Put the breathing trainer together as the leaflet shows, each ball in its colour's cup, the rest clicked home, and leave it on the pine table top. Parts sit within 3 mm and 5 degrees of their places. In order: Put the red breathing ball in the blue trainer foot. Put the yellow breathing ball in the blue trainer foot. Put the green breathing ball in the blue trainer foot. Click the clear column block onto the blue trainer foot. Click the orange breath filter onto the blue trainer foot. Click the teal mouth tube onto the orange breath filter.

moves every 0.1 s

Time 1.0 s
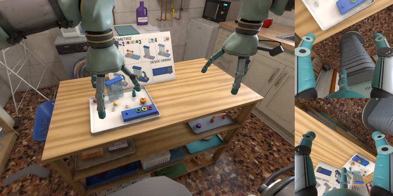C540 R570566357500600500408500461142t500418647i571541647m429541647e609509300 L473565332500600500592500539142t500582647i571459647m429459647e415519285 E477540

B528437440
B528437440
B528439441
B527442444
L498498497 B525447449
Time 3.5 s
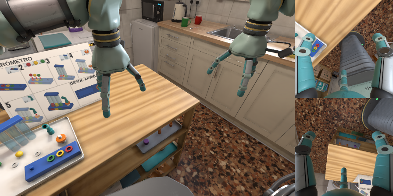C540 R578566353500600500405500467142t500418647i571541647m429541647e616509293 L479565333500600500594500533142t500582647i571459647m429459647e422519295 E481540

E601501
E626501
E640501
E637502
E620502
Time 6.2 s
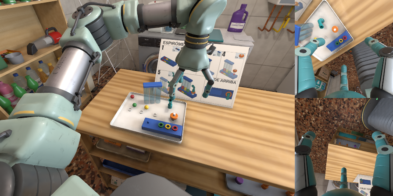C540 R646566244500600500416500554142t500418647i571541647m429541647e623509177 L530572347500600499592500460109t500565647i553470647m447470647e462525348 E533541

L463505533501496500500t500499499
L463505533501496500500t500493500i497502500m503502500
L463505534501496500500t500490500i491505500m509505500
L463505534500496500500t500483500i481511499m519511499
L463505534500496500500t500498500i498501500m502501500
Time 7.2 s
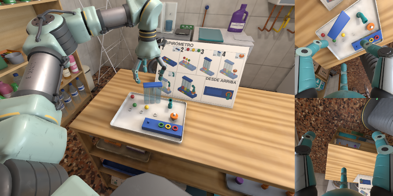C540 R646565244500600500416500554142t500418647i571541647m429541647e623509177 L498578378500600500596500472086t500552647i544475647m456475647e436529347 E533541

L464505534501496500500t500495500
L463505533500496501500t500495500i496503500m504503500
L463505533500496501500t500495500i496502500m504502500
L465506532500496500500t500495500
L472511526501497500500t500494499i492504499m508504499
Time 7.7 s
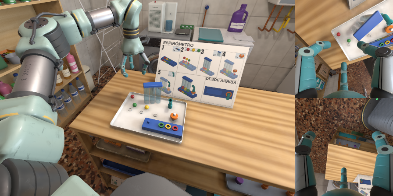C540 R646565244500600500416500554142t500418647i571541647m429541647e623509177 L484580392500600499597500477074t500545647i539478647m461478647e431531346 E533541

L480515517501498500500t500485497i481511495m519511495
L490512508t500499500i500499500m499500500
Lt500504501i506497501m494497501
hold
hold
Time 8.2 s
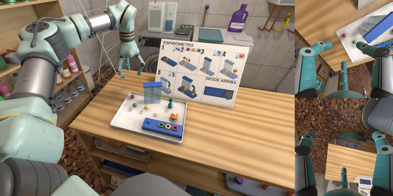C540 R646565244500600500416500554142t500418647i571541647m429541647e623509177 L479585397500600500598500479068t500543647i536479646m464479646e430533346 E533541

hold
hold
hold
L499498498
L498497498
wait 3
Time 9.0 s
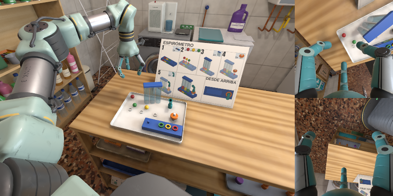C540 R646565244500600500416500554142t500418647i571541647m429541647e623509177 L478584396500600500598500479070t500543647i537479646m463479646e429533346 E533541

L500499499500491500500
L500498499500482500500t500496500i497501500m503501500
L500498499500472500500t500492498i490505498m510505498
L499497499500467500500t500497500i497501500m503501500
L499497499500464500500t500495499i494504499m506504499
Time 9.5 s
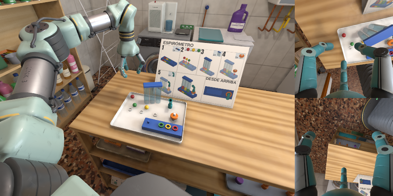C540 R646565244500600500416500554142t500418647i571541647m429541647e623509177 L478584397500600500600500503059t500538646i532481646m468481646e429534346 E533541

L499497499500463500500t500487497i486509496m514509496
L499497499500463500500t500498500i498502500m502502500
L499498499500463500500t500492498i489506497m511506497e503507502
L499498499500463500500t500504502i505497503m495497503
L499498499500464500500t500500502i502498502m498498502
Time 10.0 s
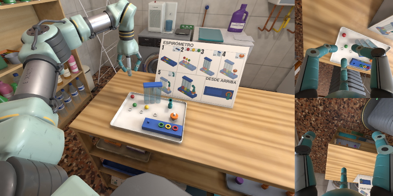C540 R646565244500600500416500554142t500418647i571541647m429541647e623509177 L478583397500600500579500562038t500530645i523487644m477487644e430535347 E533541

L499497499500464500500t500500501i500500501m500500501
L499497499500464500500t500499501i500500501m500500501
L499498499500463500500t500496499i494503499m506503499
L499500499500463500500t500489497i486508495m514508495
L499505499501463500500t500498499i497502499m503502499
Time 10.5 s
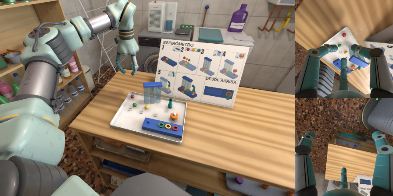C540 R646565244500600500416500554142t500418647i571541647m429541647e623509177 L478583397500600500532500595033t500527645i520488645m480488645e430537347 E533541

L499511499500464500500t500491497i490506496m510506496
L499522499500464500500t500504502i507496503m493496503
L499532499500466500500t500501502i504497503m496497503
L499542499500472500500t500503502i502499502m498499502
L500547499500480500500t500495498i492505497m508504497
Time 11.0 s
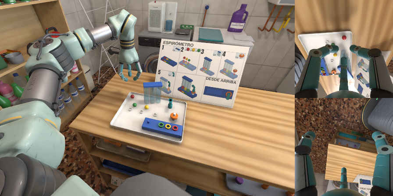C540 R646565244500600500416500554142t500418647i571541647m429541647e623509177 L478594397500600500479500598032t500525646i520488646m480488646e428545348 E533541

L499549499500489500500t500498499i498501499m502501499
L499547499501495500500t500500501i504498501m496498501
L499541499
L500532499500499499500m496498502
L500519498
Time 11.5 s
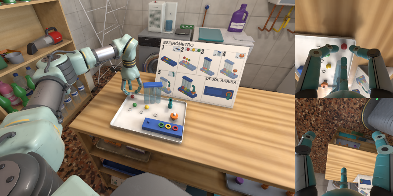C540 R646565244500600500416500554142t500418647i571541647m429541647e623509177 L478613397500600500469500595031t500524646i520488646m480488646e427557348 E533541

hold
hold
hold
L500504499501501500500
L500508500
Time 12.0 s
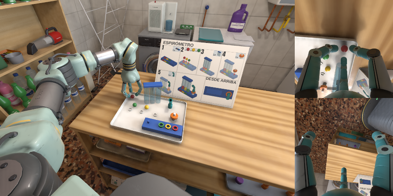C540 R646565244500600500416500554142t500418647i571541647m429541647e623509177 L478617396500600500469500595033t500524647i521488646m479488647e427558348 E533541

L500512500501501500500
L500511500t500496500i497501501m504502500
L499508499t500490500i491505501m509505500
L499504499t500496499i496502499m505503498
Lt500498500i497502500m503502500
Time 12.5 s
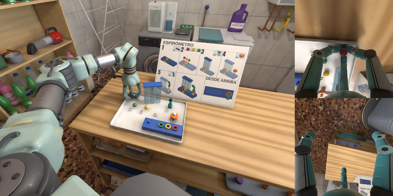C540 R646565244500600500416500554142t500418647i571541647m429541647e623509177 L478622397500600501470500595020t500518647i516490647m484491647e427561347 E533541

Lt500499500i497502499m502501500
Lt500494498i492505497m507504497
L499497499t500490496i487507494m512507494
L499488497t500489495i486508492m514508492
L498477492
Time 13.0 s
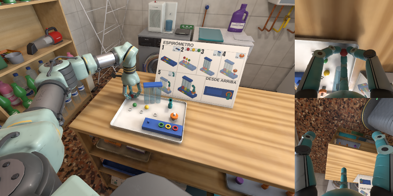C540 R646565244500600500416500554142t500418647i571541647m429541647e623509177 L478620396500600501470500595017t500516646i514492646m486492646e427560347 E533541

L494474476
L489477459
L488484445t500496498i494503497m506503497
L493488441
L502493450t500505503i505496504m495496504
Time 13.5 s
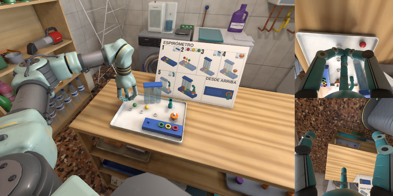C540 R646565244500600500416500554142t500418647i571541647m429541647e623509177 L475612377500600501470499595000t500509643i506497642m494497642e414557342 E533541

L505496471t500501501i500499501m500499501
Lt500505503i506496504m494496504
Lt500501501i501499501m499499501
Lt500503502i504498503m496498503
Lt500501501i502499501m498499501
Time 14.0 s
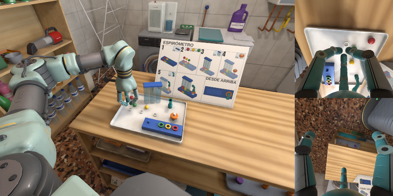C540 R646565244500600500416500554142t500418647i571541647m429541647e623509177 L476611372500600501470499595010t500514646i511493646m489494646e413557341 E533541

hold
L499491502
L500482506t500502500i502499500m498499500
L501474515t500504500i503498500m496498500
L501472522t500502500i502499500m498499500
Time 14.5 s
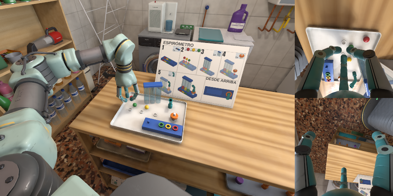C540 R646565244500600500416500554142t500418647i571541647m429541647e623509177 L477606374500600500470500595015t500516647i513492646m487492646e414555342 E533541

L501472528t500505500i504498500m496497500
L501473530t500502500i502499500m498499500
L501478531t500507500i507496500m493496500
L501484531500499500500
L501501527
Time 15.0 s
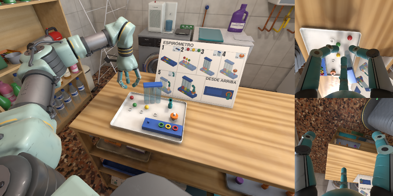C540 R646565244500600500416500554142t500418647i571541647m429541647e623509177 L477596390500600500469500595031t500524647i520488646m480488646e422548346 E533541

L501519522
L500536513
L499543506
L499542501
L499536499
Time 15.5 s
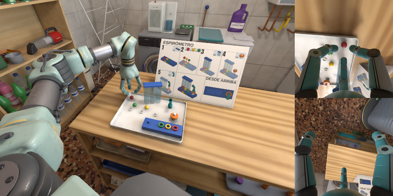C540 R646565244500600500416500554142t500418647i571541647m429541647e623509177 L477612394500600500469500595033t500524647i521488646m478488646e425555347 E533541

L499523499
L499511499
hold
hold
hold
L500503499500502500500
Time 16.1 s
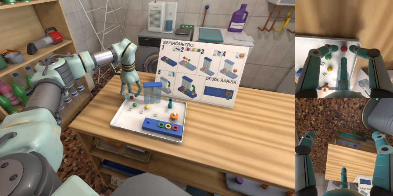C540 R646565244500600500416500554142t500418647i571541647m429541647e623509177 L477617394500600500469500595033t500524647i521488646m478488646e425559347 E533541

L500508499501503500500
L500512499
L500511499t500496500i497502500m503502500
L499508499t500490500i491505500m509505500
L500504499t500497499i496502499m504502499
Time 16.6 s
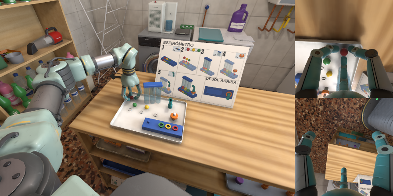C540 R646565244500600500416500554142t500418647i571541647m429541647e623509177 L478622394500600501471499596022t500518647i517490647m483490647e425561347 E533541

Lt500498500i498501500m502501500
Lt500498500i498501500m502501500
Lt500494498i494503498m506503498
L499497499t500491496i489506495m511506495
L499488497t500489495i487508493m513508493
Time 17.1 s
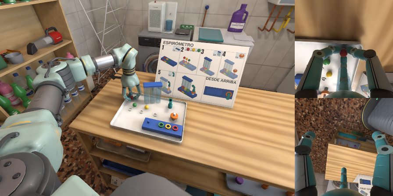C540 R646565244500600500416500554142t500418647i571541647m429541647e623509177 L478622394500600501471499596017t500516646i515491646m485491646e425561347 E533541

L497477492t500491496
L494473477
L490477460
L490484446
L494489441
